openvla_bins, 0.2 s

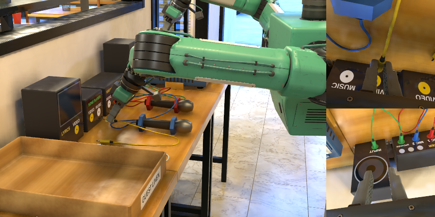R -3 -285 1783, -48 79 39, -27 29 -92, 25. L -166 29 1489, -49 78 40, -26 31 -91, 10. Base. Camera 541, 0 -95 -31

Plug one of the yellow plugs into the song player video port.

128 128 128 128 128 128 59 120 126 132 128 128 128 0 128 128 128
